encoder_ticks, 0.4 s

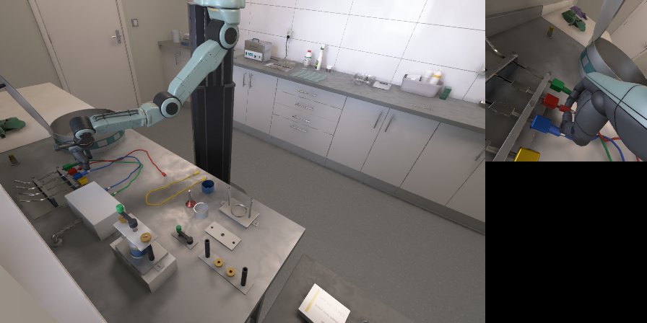R joints 71 42 51 -30 -87 84, 216 -680 36, 13 0 -99, -89 -43 -12, 0, tips 20 43 127, 25 68 129, 8 54 76, -13 51 67. Torso joints 703. Base. Camera 1231 -344 745, -74 32 -59, 35 94 7
2858,2529,2632,1710,1061,3006,0,20,43,127,25,68,129,8,54,76,-13,51,67,703,0,0,2048

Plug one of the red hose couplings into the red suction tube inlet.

2856,2553,2580,1715,1097,2998,0,27,72,109,31,41,111,8,53,76,-13,51,67,703,0,0,2048
